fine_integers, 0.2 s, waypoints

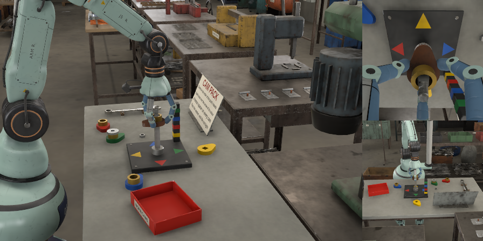R 342 74 133, 1 0 -100, 49 87 0, 45, tips 0 -29 146, 27 16 146, -27 15 146. Base. Camera 186 -1155 640, 17 91 -38, 98 -19 0
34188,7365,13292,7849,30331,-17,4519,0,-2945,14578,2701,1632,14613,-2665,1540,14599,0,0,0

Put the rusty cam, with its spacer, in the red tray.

34188,7365,14493,7845,30336,-18,3036,0,307,12770,-1311,-767,11776,1329,-763,11793,0,-3,0
